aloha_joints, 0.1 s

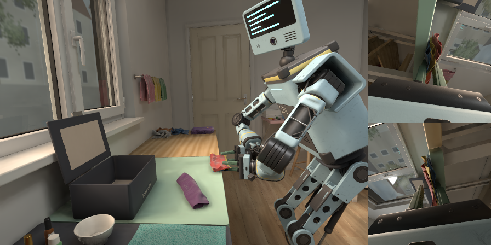R joints 76 27 -122 109 -55 -93 25, 428 -71 16, 97 24 -1, 0 -1 -100, 30. L joints 72 29 -117 109 -58 -89 23, 426 71 16, 97 -24 -1, 1 0 100, 16. Torso joints 410. Base. Camera 479 1142 389, 13 -98 -14, -99 -12 -5
[1.264, 0.508, -2.044, 1.909, -1.009, -1.555, 0.400, 0.14, 1.328, 0.474, -2.122, 1.905, -0.963, -1.615, 0.438, 0.28, 0.410, 0.000, 0.000, 0.000]

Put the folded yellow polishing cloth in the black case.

[1.264, 0.508, -2.044, 1.909, -1.010, -1.555, 0.400, 0.13, 1.328, 0.474, -2.122, 1.904, -0.963, -1.615, 0.438, 0.25, 0.410, 0.000, 0.000, 0.000]
